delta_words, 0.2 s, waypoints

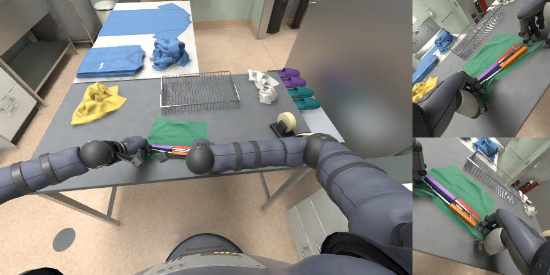R -29 583 318, -1 100 1, 3 -1 100, 19, tips 15 30 124, 21 63 126, 4 64 125, -13 65 122, -28 66 109. L -232 582 325, 5 100 1, -27 2 -96, 21, tips 15 -29 124, 21 -64 126, 4 -65 125, -12 -66 121, -28 -67 109. Base. Head -6 54. Camera 1438, 0 81 58, 100 0 0

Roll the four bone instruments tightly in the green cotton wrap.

R right 1 down 4 tipright 1 open 1t500500500i501500500m500501500r500500500l500500500 L down 4 tipaway 0 open 1t500500500i499501499m500500500r500500500l500501500 B500500500 E499500
